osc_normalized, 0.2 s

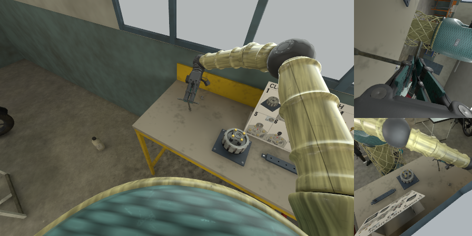R 720 40 169, -90 17 -41, -40 8 91, 8. Base. Camera 126 12 729, 63 10 -77, 16 -99 0

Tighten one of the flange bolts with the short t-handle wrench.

[-0.034, 0.036, 0.013, 0.038, 0.139, -0.176, 1.00, 0.000, 0.000, 0.000]
